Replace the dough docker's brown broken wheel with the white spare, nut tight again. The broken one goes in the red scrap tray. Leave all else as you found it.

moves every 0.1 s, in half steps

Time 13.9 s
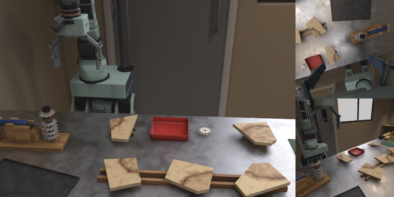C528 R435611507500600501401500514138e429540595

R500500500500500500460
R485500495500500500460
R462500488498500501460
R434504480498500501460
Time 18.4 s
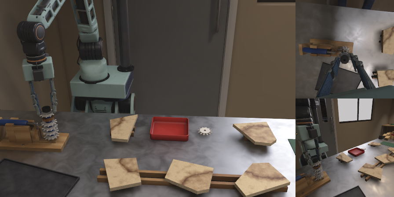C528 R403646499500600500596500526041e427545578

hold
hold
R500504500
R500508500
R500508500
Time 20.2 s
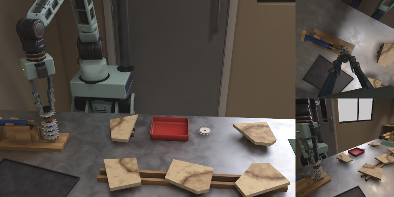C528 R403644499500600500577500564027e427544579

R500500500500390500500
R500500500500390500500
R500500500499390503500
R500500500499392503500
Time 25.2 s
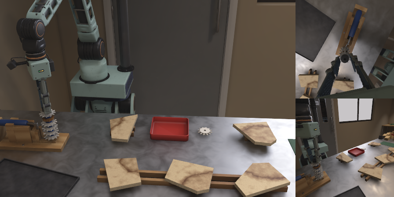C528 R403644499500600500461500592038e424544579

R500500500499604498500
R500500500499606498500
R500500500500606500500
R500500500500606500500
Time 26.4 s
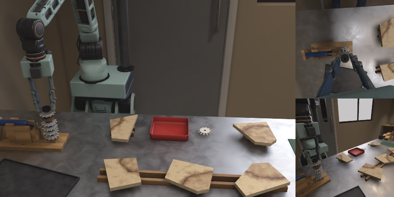C528 R403644499500600500599500512038e428544578

hold
R500500500
hold
hold
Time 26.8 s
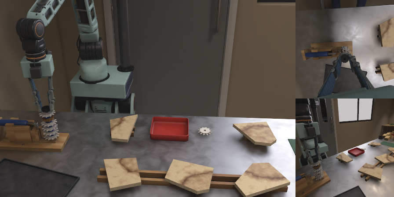C528 R403644499500600500599500512027e428544578

hold
R500500500500492500500
R500500500500456500500
R500500500500416500500
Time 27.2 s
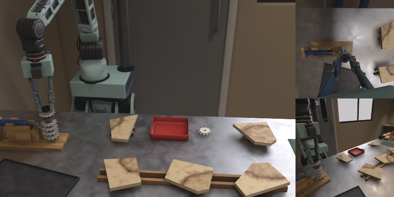C528 R403644499500600500597500525027e428544578

R500500500500396500500
R500500500501392502500
R500500500501394502500
R500500500500392500500
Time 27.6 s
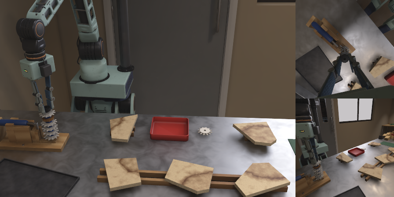C528 R403644499500600500550500586027e426544579

R500500500500394500500
R500500500501392502500
R500500500501394502500
R500500500499394503500
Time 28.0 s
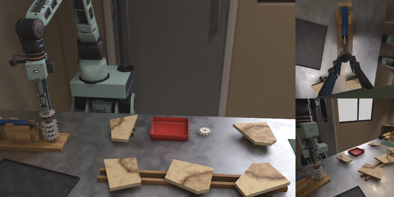C528 R403644499500600500474500596027e424544579

R500500500499394503500
R500500500501392502500
R499500498501392502500
R500500500500394500500
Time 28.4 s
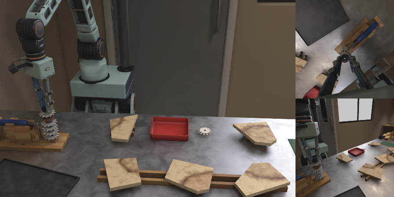C528 R403644499500600500412500548027e423544579

R500500500498394501500
R500500500499394503500
R500500500499392503500
R499500498501392502500
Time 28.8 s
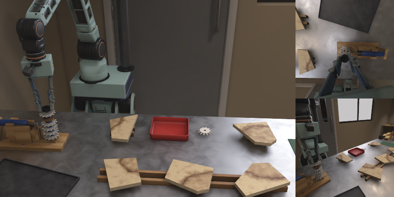C528 R403644499500600500404500471027e422544580

R499500498500394500500
R500500500498394501500
R500500500498392501500
R502500499499392503500
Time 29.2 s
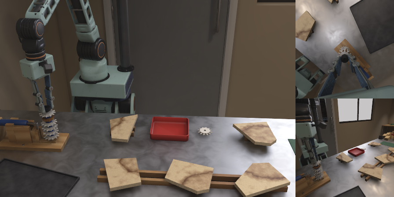C528 R403644499500600500454500411027e420544580

R501500497501394502500
R500500500500394500500
R500500500498394501500
R500500500498394501500
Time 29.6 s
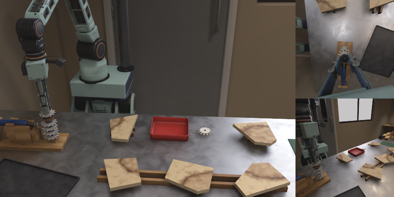C528 R403644499500600500532500405027e418544581

R500500500500394500500
R500500500500398500500
R500500500498428501500
R500500500500460500511
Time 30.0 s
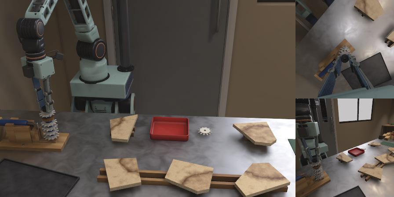C528 R403644499500600500585500447027e417544581

R500500500500484500500
hold
hold
hold
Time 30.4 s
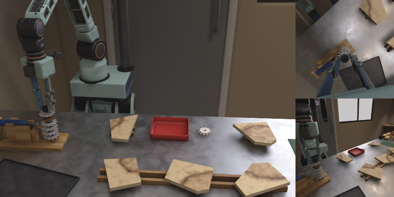C528 R403644499500600500588500453038e417544581

hold
R500500500500544500500
R500500500500588500500
R502500499500604500500
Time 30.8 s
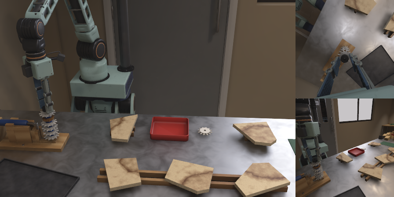C528 R403644499500600500562500421038e418544581

R499500498500604500500
R500500500500604500500
R500500500499606498500
R500500500499606498500
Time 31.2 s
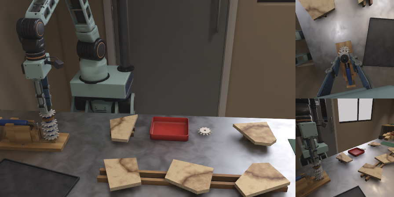C528 R403644499500600500488500401038e419544581

R500500500500606500500
R500500500500604500500
R500500500500606500500
R500500500500606500500
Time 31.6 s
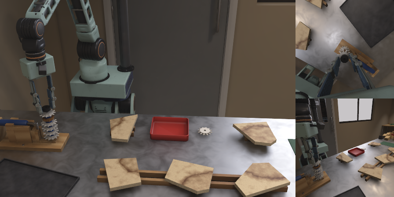C528 R403644499500600500421500438038e421544580

R502500499499606498500
R500500500499606498500
R498500501500606500500
R500500500500604500500
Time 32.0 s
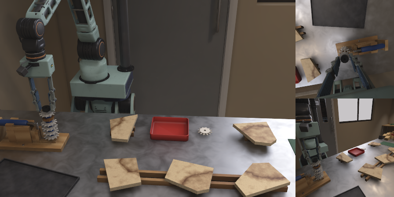C528 R403644499500600500401500513038e422544580

R500500500500604500500
R500500500499604498500
R500500500499606498500
R500500500500606500500
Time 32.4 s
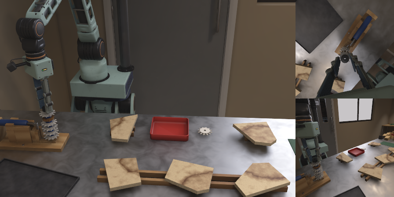C528 R403644499500600500439500579038e424544580

R500500500500606500500
R502500499499604498500
R500500500499604498500
R500500500500606500500
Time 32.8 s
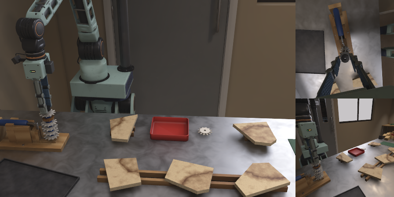C528 R403644499500600500513500599038e425544579

R501500502500604500500
R500500500500604500500
R500500500499606498500
R500500500499606498500
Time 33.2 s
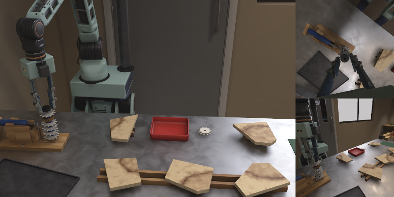C528 R403644499500600500580500560038e427544579

R500500500500598500500
R500500500500562500500
hold
hold
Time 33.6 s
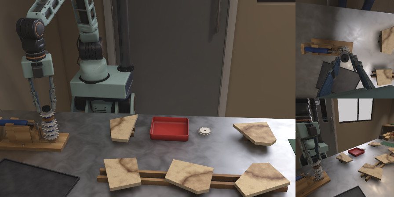C528 R403644499500600500596500527038e428544579

R500500500500500500462
hold
hold
hold
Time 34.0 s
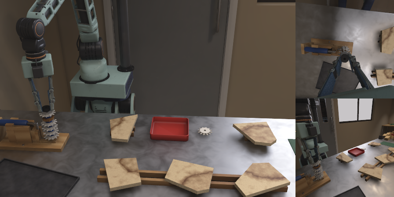C528 R403644499500600500596500527027e428544579

hold
hold
R500500500500492500500
R500500500500456500500
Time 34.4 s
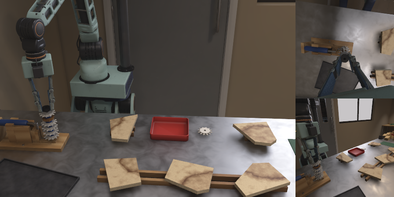C528 R403644499500600500594500533027e428544579

R500500500501418502500
R500500500501400502500
R500500500500398500500
R498500501500398500500
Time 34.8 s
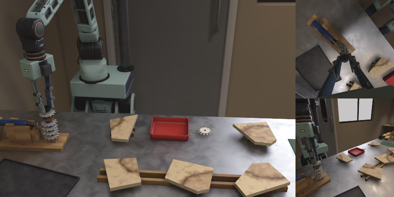C528 R403644499500600500548500588027e426544579

R498500501501398502500
R500500500501394502500
R499500498500396500500
R499500498500398500500
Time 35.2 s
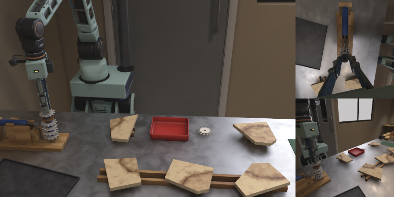C528 R403644499501600500473500596027e425544579

R500500500499396503500
R500500500498394501500
R500500500500396500500
R499500498501398502500
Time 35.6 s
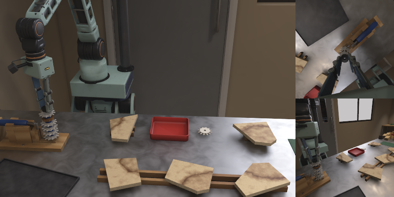C528 R403644499500600501413500549027e423544580

R500498500498396501500
R500498500498396501500
R502498499498396501500
R501498497501396502500
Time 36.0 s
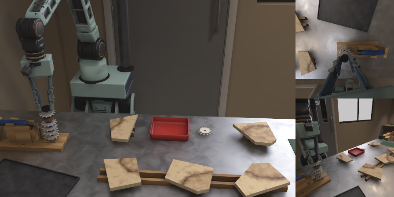C528 R403644499500600500403501475027e422544580

R501498497499396503500
R500498500498394501500
R500498500498394501500
R500498500498398501500
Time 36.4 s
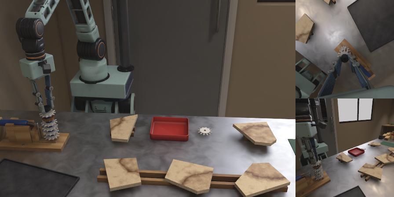C528 R403643499500600500449501414027e420544580

R500498500498396501500
R500498500498394501500
R500498500499396503500
R500498500501398502500
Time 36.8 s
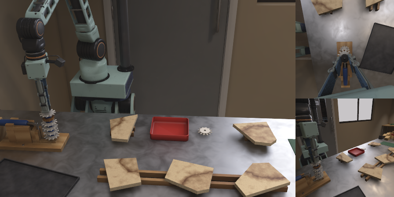C528 R403643499500600500524500403027e419544581

R500498500501396502500
R500498500500396500500
R500498500498402501500
R500500500499430503500
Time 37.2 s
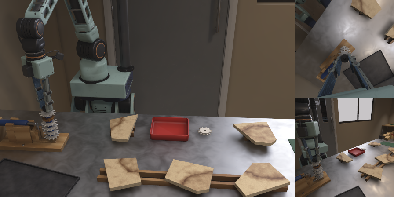C528 R403643499500600500582500443027e418544581

R500500500501460502511
R500500500500482500500
hold
hold
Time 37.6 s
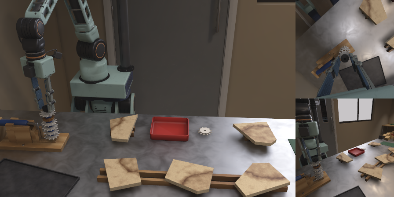C528 R403643499500600500589500454038e417544581

R500500500
hold
hold
R500500500500544500500
R500500500500588500500
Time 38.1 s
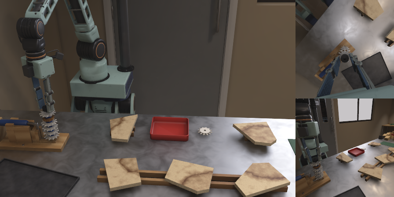C528 R403643499500600500576500435038e418544581

R500500500500604500500
R500500500500606500500
R500500500499606498500
R500500500499604498500
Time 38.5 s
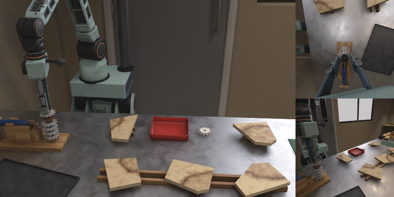C528 R403643499500600500507500400038e419544581

R500500500500606500500
R500500500500604500500
R500500500500606500500
R500500500499606498500
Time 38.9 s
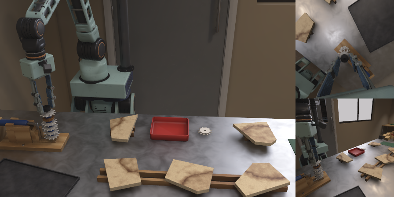C528 R403643499500600500435500424038e421544580

R500500500499604498500
R500500500500606500500
R500500500500606500500
R500500500500606500500
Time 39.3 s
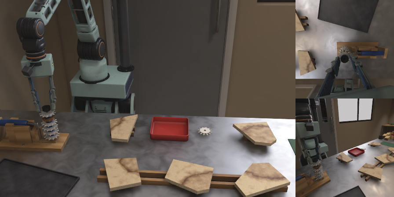C528 R403643499500600500400500493038e422544580

R500500500499606498500
R502500499499606498500
R500500500500606500500
R500500500500604500500
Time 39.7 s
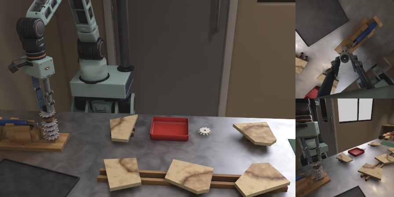C528 R403643499500600500425500566038e424544580

R500500500499606498500
R500500500499606498500
R500500500500604500500
R500500500500604500500
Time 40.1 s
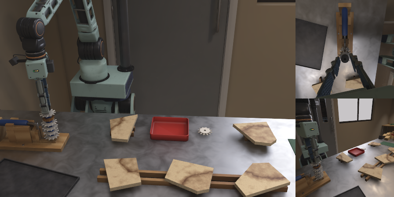C528 R403643499500600500494500600038e425544579

R500500500500606500500
R500500500499604498500
R500500500499606498500
R500500500500606500500
